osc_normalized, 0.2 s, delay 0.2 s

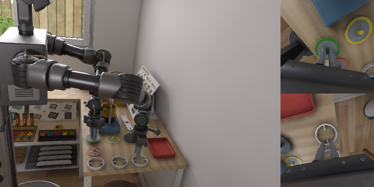R 552 -273 818, 0 0 -100, -8 -100 0, 16. L 365 -53 794, 0 0 -100, 65 -76 1, 12. Base. Camera 162 -1164 1556, 35 85 -39, 94 -32 13

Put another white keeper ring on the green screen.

[-0.001, 0.001, -0.095, 0.000, 0.000, 0.000, 0.71, 0.040, 0.167, 0.253, 0.000, 0.000, 0.000, 1.00, 0.000, 0.000, 0.000]
